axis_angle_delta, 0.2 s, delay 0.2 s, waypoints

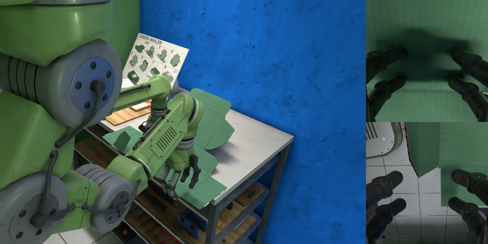R 413 -175 883, -1 0 -100, 99 -16 -1, 52, tips 18 -34 146, 18 35 146, -18 34 147, -18 -34 147. L 579 35 837, 1 -1 -100, 16 99 0, 52, tips 19 34 146, 18 -34 146, -18 -34 146, -18 35 146. Base. Camera -123 -512 1459, 74 47 -49, 56 -82 6

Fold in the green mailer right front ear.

right position: 4.4 0.3 -2.4; rotation: 0.22 -0.85 0.48 0.4; gripper: 5.2; thumb: 0.0 0.0 0.0; index: 0.0 0.0 0.0; middle: 0.0 0.0 0.0; ring: 0.0 0.0 0.0
left position: -0.3 0.1 -1.1; rotation: 0.47 0.88 -0.09 0.7; gripper: 5.2; thumb: -0.1 -0.1 0.0; index: 0.0 -0.2 0.1; middle: 0.0 0.0 0.0; ring: 0.0 -0.2 0.1
base: 0.0 0.0 0.0
